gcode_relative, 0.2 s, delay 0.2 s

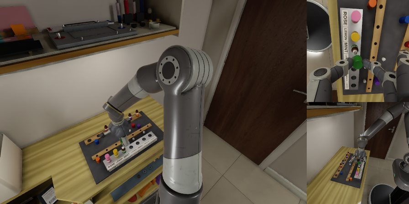R 509 -6 147, 7 -1 -100, 100 6 7, 18, tips 0 -22 176, 30 103 173, 0 19 178, -30 96 176. Base. Camera 11 110 841, 64 -42 -64, -56 -83 0

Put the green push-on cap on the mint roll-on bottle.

G91 G1 X-0.1 Y0.2 Z-0.5 A0.0 B0.0 C0.0 S3.3
